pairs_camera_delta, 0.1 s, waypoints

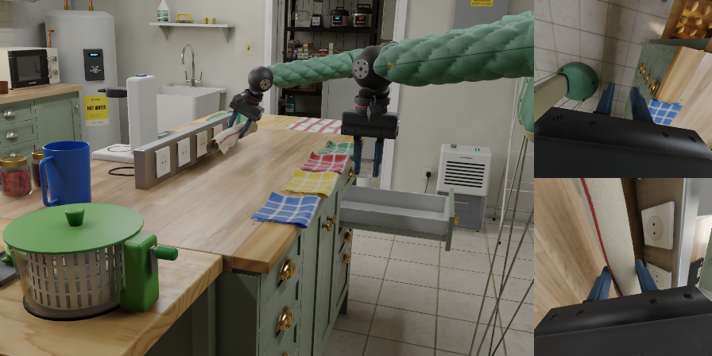R -113 -165 1875, -43 82 38, -85 -52 14, 42. L 208 -17 1103, -2 96 28, -94 -11 32, 28. Base. Camera 1400, 2 -96 -28

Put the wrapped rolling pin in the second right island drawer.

R: position x=+54 y=-19 z=+16 rotation rx=+0.5 ry=-6.1 rz=-4.0 grip=-6 | L: position x=+1 y=+0 z=+0 rotation rx=+0.2 ry=+0.5 rz=+0.1 | base forward=+0 left=+0 turn_left=+0.0
